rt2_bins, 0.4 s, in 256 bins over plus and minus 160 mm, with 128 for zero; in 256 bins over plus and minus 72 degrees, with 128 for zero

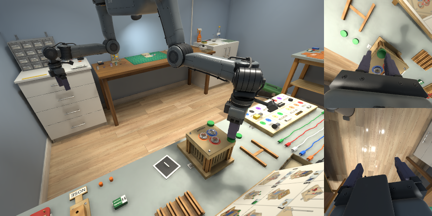R 393 -314 174, 0 0 -100, 0 -100 0, 94. L 165 674 159, 0 0 -100, 100 9 0, 39. Base. Camera 664 773 565, -62 -57 -54, -65 76 -5

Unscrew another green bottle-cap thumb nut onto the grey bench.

0 128 128 128 128 128 128 0 136 130 114 128 128 97 150 128 128 128
